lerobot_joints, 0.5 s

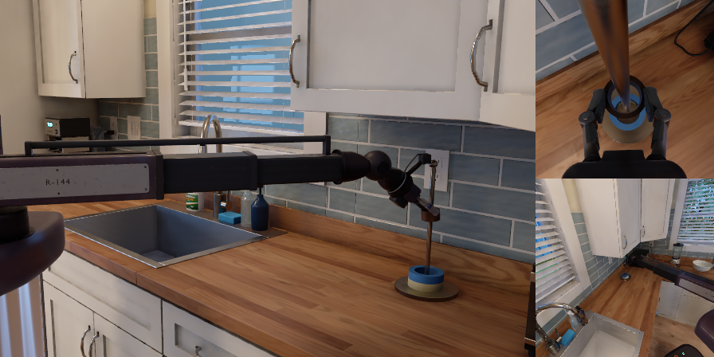R joints -17 183 187 1 -37 0, 1011 294 216, 76 24 -60, 29 -96 -1, 39. Torso joints 748. Camera 609 -1057 531, 0 98 -17, 100 1 1
{"j1.pos": -17.0, "j2.pos": 183.0, "j3.pos": 187.0, "j4.pos": 0.5, "j5.pos": -37.2, "j6.pos": -0.1, "grip.pos": 55, "t1.pos": 747.9}

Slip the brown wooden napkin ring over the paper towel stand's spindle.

{"j1.pos": -17.0, "j2.pos": 182.0, "j3.pos": 186.0, "j4.pos": 0.5, "j5.pos": -36.1, "j6.pos": -0.2, "grip.pos": 42, "t1.pos": 690.0}
